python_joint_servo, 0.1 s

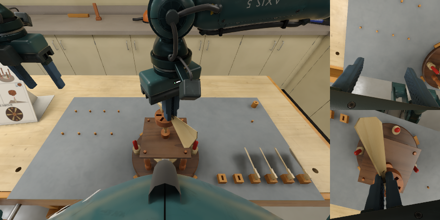R joints 117 18 -97 111 -64 84 60, 334 -13 266, -3 -2 -100, -49 87 0, 5. L joints 102 65 -82 104 -80 108 -139, 425 329 290, 0 0 -100, -1 -100 0, 70. Torso joints 475. Base. Head 0 47. Camera 109 0 522, 68 0 -73, 0 -100 0
right.servo_j([2.036, 0.321, -1.692, 1.936, -1.115, 1.468, 1.045])
right.gripper.move(0.005)
left.servo_j([1.788, 1.126, -1.429, 1.808, -1.394, 1.878, -2.434])
left.gripper.move(0.070)
torso.move(0.475)
base.move(0.000, 0.000, 0.000)
head.move(-0.001, 0.821)

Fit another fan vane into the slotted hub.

right.servo_j([2.034, 0.335, -1.702, 1.988, -1.162, 1.428, 1.080])
right.gripper.move(0.000)
